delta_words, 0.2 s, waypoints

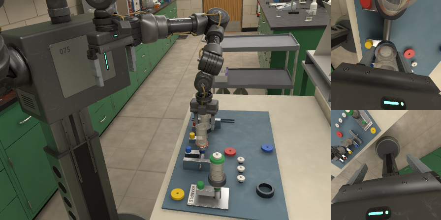R -155 245 701, 0 100 0, -62 0 -78, 110. L 116 621 1011, 0 100 0, 93 0 -36, 59. Camera 738, -4 46 89, 100 9 0

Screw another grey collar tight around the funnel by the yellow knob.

R right 1 tipaway 0 L down 2 away 1 cw 31 close 6
